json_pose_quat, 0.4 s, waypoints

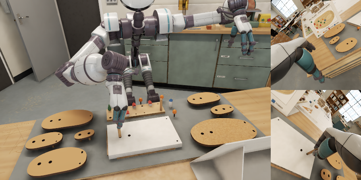R 907 -222 892, 7 -17 -98, 100 1 7, 0, tips 21 46 153, 24 73 155, 9 56 78. L 605 474 1041, 0 0 -100, -100 0 0, 119, tips 21 14 152, 30 -130 154, 6 -130 154. Base. Camera 1500 -213 1393, -85 10 -51, 15 99 -6
{"right": {"position": [0.907, -0.222, 0.892], "rotation": [0.085, 0.701, 0.707, -0.036], "gripper": 0.000, "thumb": [0.021, 0.046, 0.153], "index": [0.024, 0.073, 0.155], "middle": [0.009, 0.056, 0.078]}, "left": {"position": [0.605, 0.474, 1.041], "rotation": [0.002, -0.707, 0.708, 0.001], "gripper": 0.119, "thumb": [0.021, 0.014, 0.152], "index": [0.030, -0.130, 0.154], "middle": [0.006, -0.130, 0.154]}, "base": [0.000, 0.000, 0.000]}

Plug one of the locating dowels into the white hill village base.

{"right": {"position": [0.907, -0.222, 0.885], "rotation": [0.084, 0.701, 0.707, -0.036], "thumb": [0.022, 0.054, 0.151], "index": [0.025, 0.064, 0.152]}}
